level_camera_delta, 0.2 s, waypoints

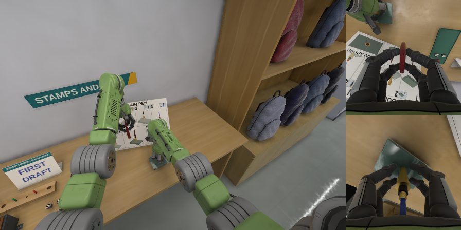R -71 758 490, 1 100 -1, 43 0 90, 26, tips 18 -21 146, 18 21 147, -18 21 146, -18 -21 146. L -244 538 519, 0 100 0, -83 0 -56, 8, tips 18 11 146, 18 -14 146, -18 -6 146, -18 4 146. Base. Camera 800, 0 66 75, 100 0 0

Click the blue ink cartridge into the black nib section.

R500513499500500500499t500500500i500499499m500500500r500500500 L500500500500500500492t500489495i500518492m500517491r500483491 B500500500
